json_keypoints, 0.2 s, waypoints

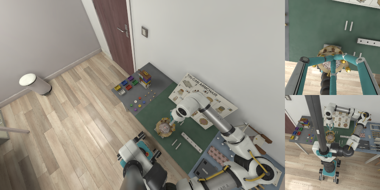R 388 24 1010, 1 1 -100, -35 -94 -1, 0, tips 0 -2 199, 5 6 200, -5 6 199. Base. Camera 110 41 1774, 30 33 -89, 74 -68 0
{"arm": {"points": [386.7, 23.1, 1129.7, 391.5, 33.1, 1009.8, 384.4, 14.4, 1009.7], "thumb": [0.0, -1.5, 198.6], "index": [5.4, 5.5, 199.6], "middle": [-5.3, 5.5, 199.1]}, "base": [0.0, 0.0, 0.000]}

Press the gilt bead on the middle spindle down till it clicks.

{"arm": {"points": [385.3, 22.4, 1116.0, 389.3, 31.8, 996.0, 382.3, 13.0, 996.0], "thumb": [0.0, 5.3, 196.4], "index": [-3.7, -2.7, 195.8], "middle": [3.6, -1.8, 195.4]}, "base": [0.0, -0.1, 0.000]}
